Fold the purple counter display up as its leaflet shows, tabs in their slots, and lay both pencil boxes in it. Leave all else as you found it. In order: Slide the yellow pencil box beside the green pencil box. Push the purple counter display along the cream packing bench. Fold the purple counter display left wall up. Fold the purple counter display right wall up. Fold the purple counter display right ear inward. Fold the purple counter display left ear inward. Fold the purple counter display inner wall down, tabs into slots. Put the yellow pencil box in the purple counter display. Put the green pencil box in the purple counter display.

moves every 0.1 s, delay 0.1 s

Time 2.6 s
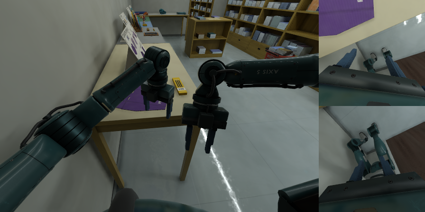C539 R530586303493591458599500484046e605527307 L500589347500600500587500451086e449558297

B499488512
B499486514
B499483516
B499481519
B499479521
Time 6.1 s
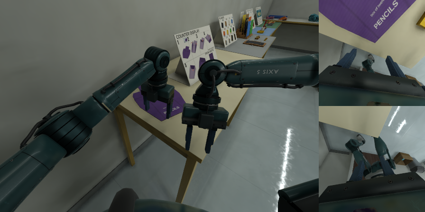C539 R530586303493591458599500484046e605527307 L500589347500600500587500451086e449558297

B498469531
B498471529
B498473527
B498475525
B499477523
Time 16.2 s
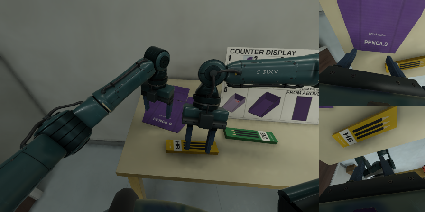C539 R530586303493591458599500484046e604527305 L500589347500600500587500451086e448558297

B503465530
B503467528
B502470526
B502473523
B502477520
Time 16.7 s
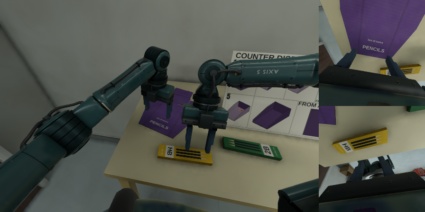C539 R530586303493591458599500484046e604527305 L500589347500600500587500451086e448558297

B502481516
B501485513
B500489509
B500494506
hold
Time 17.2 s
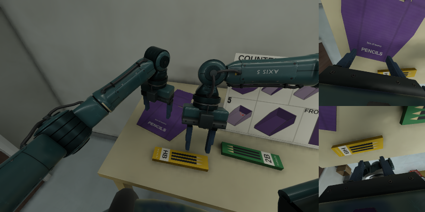C539 R530586303493591458599500484046e605527306 L500589347500600500587500451086e449558297

hold
hold
hold
R503516498500502500500 L505510503500503500500e503499500
R504530496500505500500 L509519505500505500500e505496501
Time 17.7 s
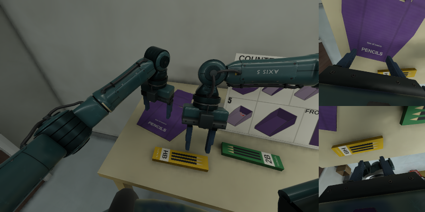C539 R530586303493591459599500483046e605527307 L500590347500600500587500451086e449558297

R504534496 L508523504e502497501
R502527498 L503521502e498500500
R500521500 L499520500e497506499
R500516501 L500518500e498507498
R500512500 L500515500
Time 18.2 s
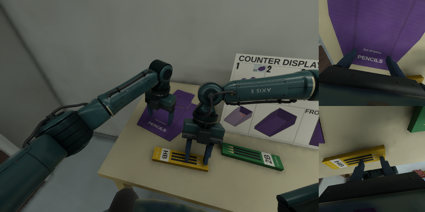C539 R531601301491591459598500479046e606532307 L502601349500600500585500447086e450558297

R502511500 L500511500
R507511498 L500510500
R515511495 L500509500
R530512490 L500507496499499500500
R540512487 L500507489499497500500
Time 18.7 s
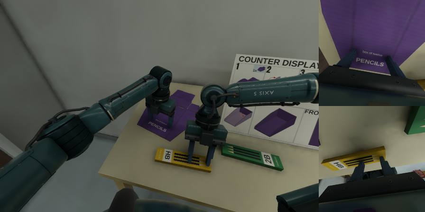C539 R534601301491591459598500479045e608533306 L502605349500600501585500447086e450561297

R549512484500500500500 L499508478499494501500
R554512482 L498507468499492500500
R552512482 L498507460498490501500e473513495
R548512483 L498507455498488501500e468502497
R538512486 L498507451498487501500e469494499
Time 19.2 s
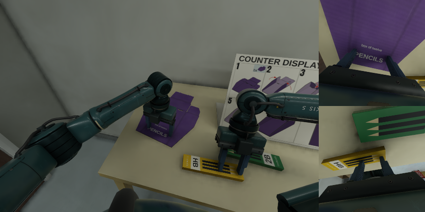C539 R557601294491591459598500479045e626538284 L502604335501600502591500458086e442566295

R527510489 L498506450498487500500e473495498
R514504494 L497507455498488501500e479496498
R507496497499500500460 L498507461498490501500e486502497
R501484499500500500460 L499507470498493500500e491503497
R495473502501500501460 L498505479498496501500e493500498
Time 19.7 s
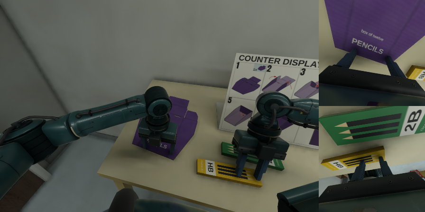C539 R565600290491590458598500479036e631541270 L500604314500600501597500477086e429562294

R479479514506501505500 L498500488e495492501
R463491528510503509500 L499492495498499500460e498488503
R453501535512503511500 L499482501499500500460e499484504
R450505536513503511500 L497476505500500499460e496479504
R449507536514504512500 L486483517500500498460e486478501
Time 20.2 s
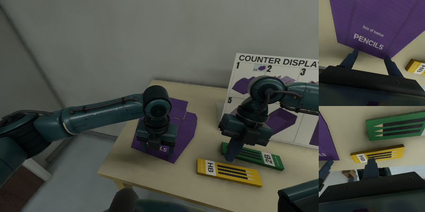C539 R550594301479594472596515477000e628537278 L500600310500600500598500480072e427558294

R450507537514504512500 L475493530499500497463
R450507537514504512500e481493530 L468500538499501496500
R449506537514504512500e478495531 L468503539499501496500
R450506537515504512500e478497529 L468503539499501496500
R452506536514504512500e475501528 L469503538499501497500
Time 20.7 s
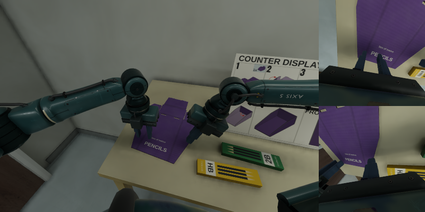C539 R524597320459591496589539477000e617534295 L486598327506600498598494479030e418553293

R459505530512503511500e477502523 L473503532500501497500
R467503523509502509500 L480502524
R482501513506501505500 L489501513500500499500
R493501505
hold
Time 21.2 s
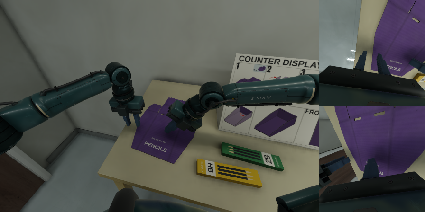C539 R508599331447584512582554481000e607535306 L476598339510599497597489478030e414553291

hold
R503502513500505500500
R506505525500509500500
R507506531500510500500
R507507528500509500500
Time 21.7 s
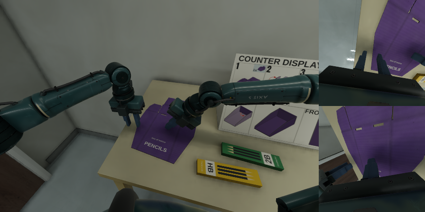C539 R510600338448584516580554475000e607535306 L476598339510599497597490478030e414553291

R504511518500506500500
R501516507500503500500
R500515501
R500511499
R500511495 L500501502500501500500
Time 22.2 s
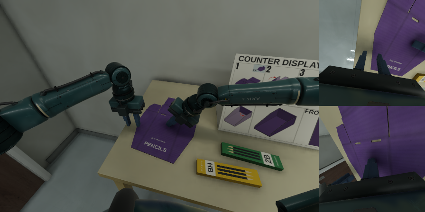C539 R511605344449583521578555470000e605538308 L476598339510599497597490478030e414553292

R499511490 L501501504500503500500
R496510482 L501501506500505500500
R494510474 L502500507500507500500
R493511471e498500502 L502501507500507500500
R493511471e496502503 L502501507500507500500
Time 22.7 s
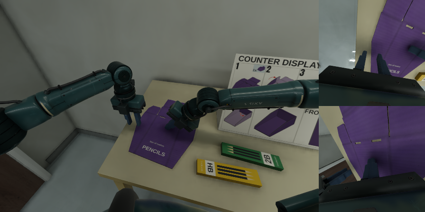C539 R509605339449583522577556470000e606538307 L477598341510599497595490470030e416552292

R495511476e498505502 L501500506500506500500
R496511481e498506502 L501500505500504500500
Re497502503
R499511493
hold
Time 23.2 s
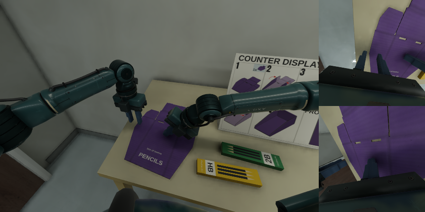C539 R507605332449583523577556470000e606538307 L477598343509599496592490463030e418552293

hold
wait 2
R500511497 L501506503500501500500
R501512500 L503512505500502500500
L503515504
L502514502
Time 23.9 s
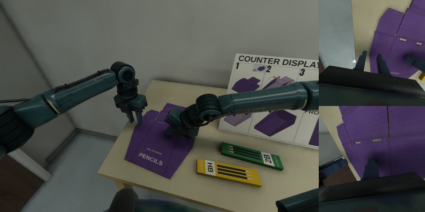C539 R507605332448583522577556470000e606538308 L478600344509599496592490462030e420553294

R500512500 L502512500
R499512501 L503508500
L506504499
L509503498
L510503497
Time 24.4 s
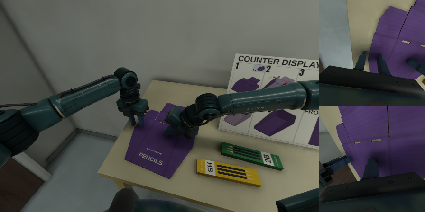C539 R507605332449583521577556470000e606538308 L479605345509600496592491462031e421555294

L509502497
L507499498
L507495498499501498500
L508490497
L509487497
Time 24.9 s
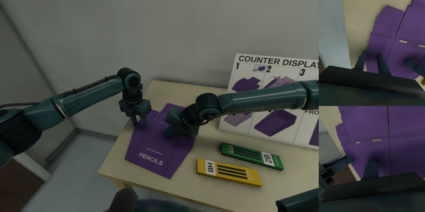C539 R507605332449583521578555469000e606537308 L481604344508600497592492462032e422555294

L511485496
L513485495
L515484495
L514485495498501497500
L503491499497501492500
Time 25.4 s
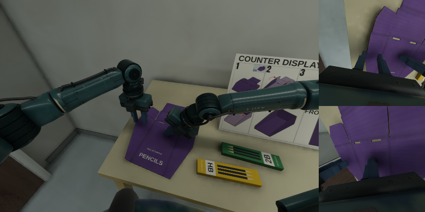C539 R508605332449583521578555469000e606537308 L483597343507600497592492462032e423551295

L490500505495501487500e483504494
L483512508493500484500e481511492
L484519508493499485500e486519491
L492522504494500487500e493521493
L499519502495500489500
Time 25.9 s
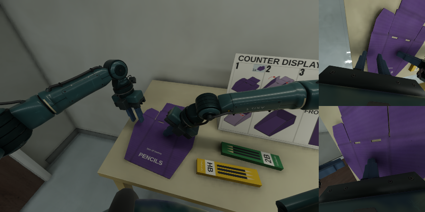C539 R507605332449583521578555470000e606538308 L479598344527596489588471463030e417555293

L506510499496500491500
L510500497496500491500
L513492496496500492500
L513486496497500493500
L517483494
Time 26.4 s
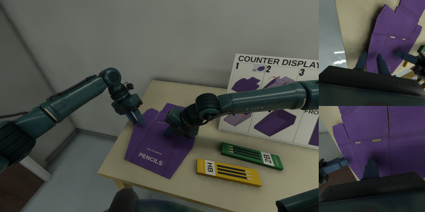C539 R507605332449583521577555470000e605538308 L482601343543589482582454466031e417561291

L522483491499500498500
L526485490
L527489490
L527495490
L525500490
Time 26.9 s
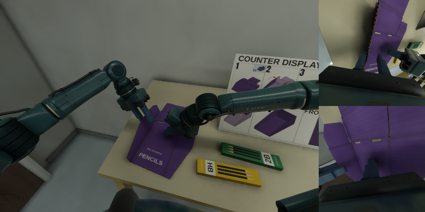C539 R507605332449583521578555470000e606538308 L491593339546587481580451467031e419559292

L523504491
L517506493501500500500
L504503498506500501500
L489500502511500502529e481496495
L475501502515500504500
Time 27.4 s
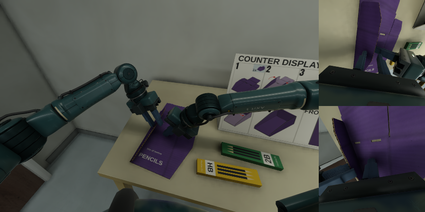C539 R507605332449583521577555470000e605538308 L499594336545588484581453465030e422560293

L469505497517499505500
L475509488517498505500
L485511480517497505500
L494515478518496506500
L498516481518496507500
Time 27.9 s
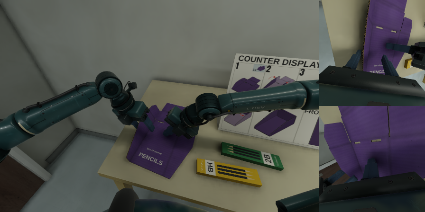C539 R507605332449583521577555470000e606538308 L488596331537592513585472456060e405560285

L503515486516495507500
L507511492515495506500
L509510496515495505500
L506510499514495504500
L504513500509497502500
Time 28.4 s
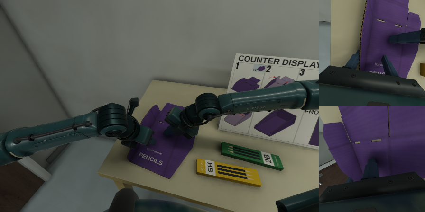C539 R507605332449583521578555470000e605538308 L489602325524587543591495459060e403564283

L502514500503499501500
L500514500
hold
hold
hold
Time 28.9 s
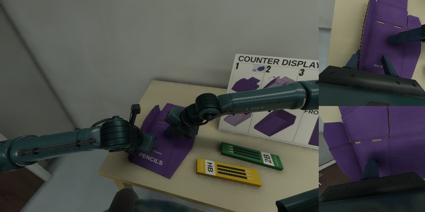C539 R507605333449583521578555470000e606538308 L490603325523582552592499461059e404566283

R502501502497501496530
R506492501495502492500
R519487494494502487500
R530485485494501485500
R537490481494500484500
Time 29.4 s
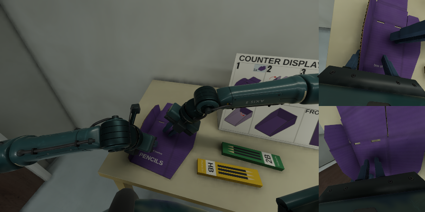C539 R511602331458589517582546466021e605534308 L491603324524582551592498461060e404566282

R540498480493499484500
R537506481493500485500
R530510482494500486500e502495497
R520513488495500489500e497496502
R510514494496500492500
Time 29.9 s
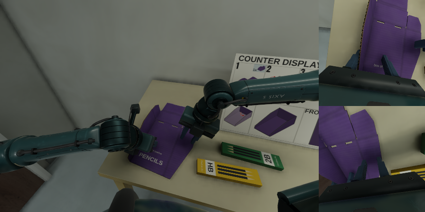C539 R528601321483598508591519462030e609530304 L490603324524582551592498461060e404566282

R503513499
R499509501499500498500
R495505503
R491503505
R489503505
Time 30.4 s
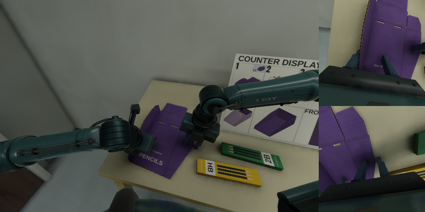C539 R531606320491600504592510462031e606530307 L490604324524582551592498461059e404566282

R490502504
R492499503
R491495503
R490490503
R489486503
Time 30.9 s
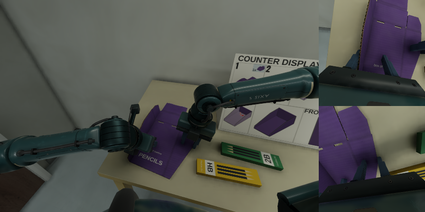C539 R529605321493600503592508461033e603530309 L490603324523582551592498461059e403566282

R488484504
R486483504
R484483505
R486484504501500505500
R496491499503500509500
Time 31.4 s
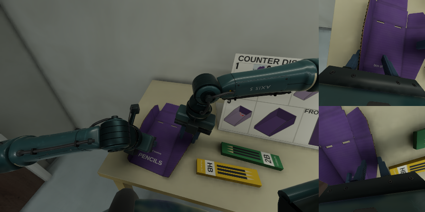C539 R526598322494600504592507462033e602526309 L490604324523583552592498461059e403566282

R509500493505500513500
R517511489506500516500
R514519488506500516500 L501513500
R505522490505500513500
R498518494504500510500
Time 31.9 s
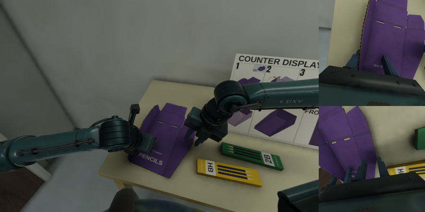C539 R530599318473596512588530463030e616533297 L490604324523582552592498461059e404566282

R492510499504500509500
R489501502504500509500
R487492504503500509500
R487486507503500507500e498495501
R484482509502500505500
